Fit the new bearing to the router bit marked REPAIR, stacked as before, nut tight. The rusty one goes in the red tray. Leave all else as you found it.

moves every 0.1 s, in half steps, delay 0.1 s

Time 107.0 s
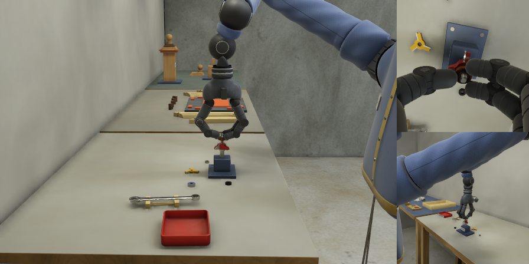C513 R513581581500600500600500508009t500482658i515512660m485514660e550463677

R501468497
R501468497i500497498
R498474482502496499500t500502499
R492480459502490499500t500503499i500496499m500496499
R484494429500482500500t500504499m500497499
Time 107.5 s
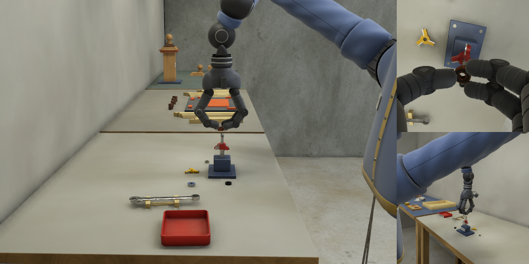C513 R512574578500600500599500510008t500481658i515512660m485513660e552458676

R478508402500474500500e447496417
R476520388500470500500e439500401
R474522385500468500500e441506400
R474522385498468501500e445510399
R474522385498468501500e450512396
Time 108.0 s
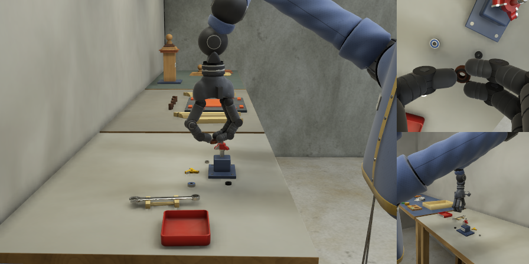C513 R505579548501600501592499538008t500481659i515512660m485512660e535457646

R474522385498468501500e455514396
R474522385498468501500e462516396
R474520385499468503500e468516394
R474522385499468503500e471518392
R473522383498468501500e476518391
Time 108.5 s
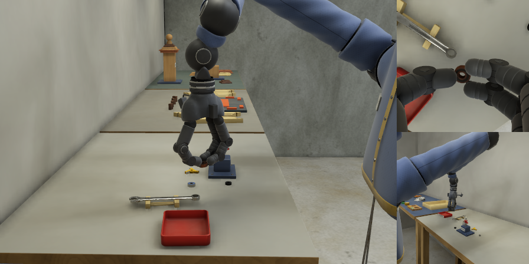C513 R497585517501600501577499564008t500481659i515512660m485512660e525460615

R474522385498470501500e481520392
R475522387498470501500e487520391
R474520388497468502500e493522392
R476520398497472502500
R480520415499476503500
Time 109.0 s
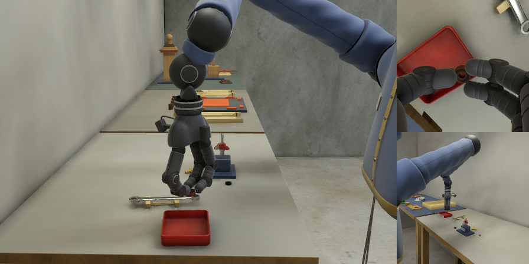C513 R490591490501600501557499582008t500481659i515512660m485512660e523463590

R487522444499484503500
R494524473
R498518494498498501500
hold
R501498502498500501500
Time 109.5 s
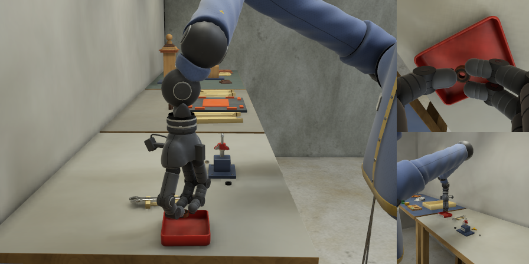C513 R488597479501600501549499587008t500481659i515512660m485512660e522469575

hold
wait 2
R503498501
R502498503
hold
hold
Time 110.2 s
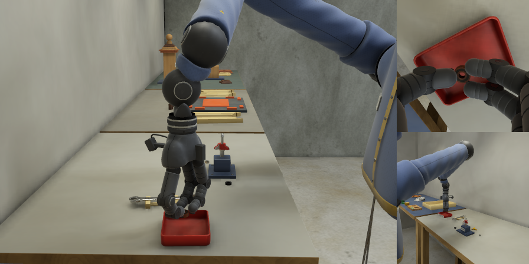C513 R488597480500600500549500587008t500481659i515512660m485512660e522469577

R503500501
R502512503
R501526504
R501534504
R501534502
